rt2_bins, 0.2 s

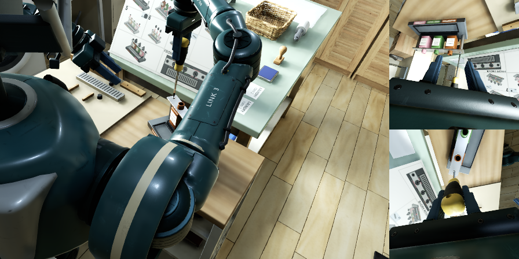R 576 -38 1078, 0 -1 -100, -99 15 0, 33. L 453 96 1020, 35 -62 -70, 87 50 0, 45. Base. Camera -165 -300 1536, 71 16 -69, 37 -92 16

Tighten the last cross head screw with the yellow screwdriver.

0 128 127 128 128 127 215 254 128 128 128 128 128 128 150 128 128 128
